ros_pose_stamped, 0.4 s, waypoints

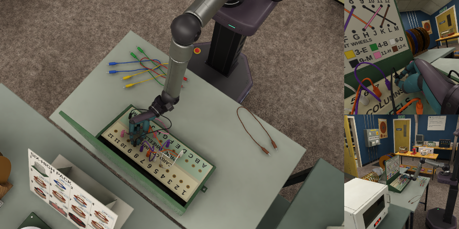R 753 43 921, 84 39 -39, 53 -76 37, 0, tips 24 41 123, 17 59 126, 6 45 63, -10 43 56, -22 42 51. Base. Camera 912 357 2192, -25 -20 -95, -60 80 -1
pose: {position: {x: 0.7527, y: 0.0432, z: 0.9209}, orientation: {x: -0.759, y: -0.343, z: -0.553, w: 0.004}}
gripper: {position: 0.0000}
thumb: {thumb_x: 0.0238, thumb_y: 0.0406, thumb_z: 0.1228}
index: {index_x: 0.0167, index_y: 0.0593, index_z: 0.1261}
middle: {middle_x: 0.0064, middle_y: 0.0455, middle_z: 0.0626}
ring: {ring_x: -0.0102, ring_y: 0.0429, ring_z: 0.0561}
little: {little_x: -0.0220, little_y: 0.0416, little_z: 0.0511}
base: {forward: 0.0000, left: 0.0000, turn_left: 0.000}

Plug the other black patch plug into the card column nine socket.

pose: {position: {x: 0.7562, y: 0.0462, z: 0.9269}, orientation: {x: -0.774, y: -0.335, z: -0.535, w: 0.047}}
thumb: {thumb_x: 0.0157, thumb_y: 0.0406, thumb_z: 0.1219}
index: {index_x: 0.0167, index_y: 0.0533, index_z: 0.1231}
middle: {middle_x: 0.0064, middle_y: 0.0435, middle_z: 0.0696}
ring: {ring_x: -0.0102, ring_y: 0.0419, ring_z: 0.0601}
little: {little_x: -0.0210, little_y: 0.0395, little_z: 0.0561}
base: {forward: 0.0001, left: 0.0000, turn_left: 0.000}
